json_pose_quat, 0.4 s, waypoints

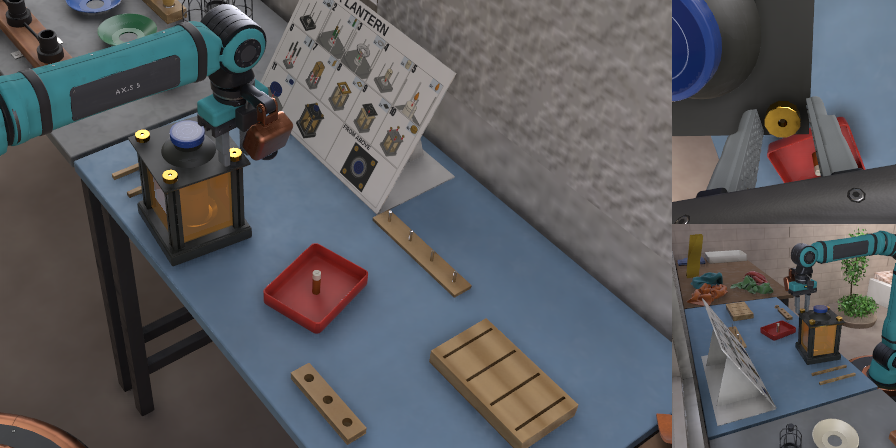R 603 -213 1018, 0 0 -100, 95 -30 0, 34. Base. Camera -427 -956 2105, 63 33 -70, 50 -86 4
{"arm": {"position": [0.603, -0.213, 1.018], "rotation": [0.002, -0.806, -0.591, 0.000], "gripper": 0.034}, "base": [0.000, 0.000, 0.000]}

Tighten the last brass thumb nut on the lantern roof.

{"arm": {"rotation": [0.001, -0.415, -0.910, -0.001]}, "base": [0.000, -0.001, 0.000]}
